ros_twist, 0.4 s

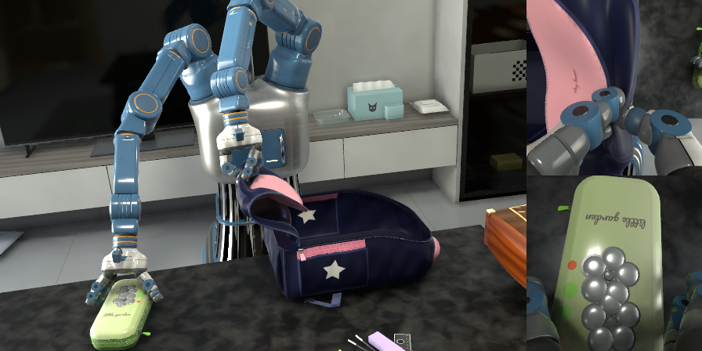R 701 -373 47, 60 -8 -80, -13 -99 0, 115, tips 0 -80 111, 15 78 113, -15 75 115. L 604 -53 291, 36 5 -93, 7 -100 -2, 0, tips 0 12 110, 18 1 115, -15 -13 112. Camera 1959 -80 861, -92 5 -39, 9 99 -9

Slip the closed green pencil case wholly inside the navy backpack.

right_twist: {linear: {x: 0.001, y: 0.001, z: -0.003}, angular: {x: 0.00, y: 0.00, z: 0.00}}
right_gripper: {position: 0.115}
right_thumb: {thumb_x: 0.000, thumb_y: 0.000, thumb_z: 0.000}
right_index: {index_x: 0.000, index_y: 0.000, index_z: 0.000}
right_middle: {middle_x: 0.000, middle_y: 0.006, middle_z: -0.007}
left_twist: {linear: {x: 0.008, y: -0.106, z: -0.110}, angular: {x: -0.05, y: -0.03, z: -0.02}}
left_gripper: {position: 0.000}
left_thumb: {thumb_x: 0.000, thumb_y: 0.000, thumb_z: 0.000}
left_index: {index_x: 0.000, index_y: 0.000, index_z: 0.000}
left_middle: {middle_x: 0.000, middle_y: 0.000, middle_z: 0.000}
